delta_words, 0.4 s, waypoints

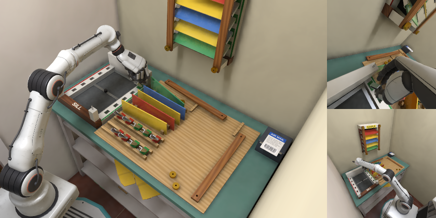R -126 934 1132, -1 100 5, 98 2 -20, 26, tips 21 43 177, 34 90 178, 9 90 178, -14 57 93, -30 56 84. Base. Camera 1034, 1 72 70, 100 -2 0

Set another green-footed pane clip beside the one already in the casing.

R right 7 up 37 near 72 tipaway 1 ccw 25 tipright 3 open 1t500500500i500500500m500501499r500500500l500500500 B498499500
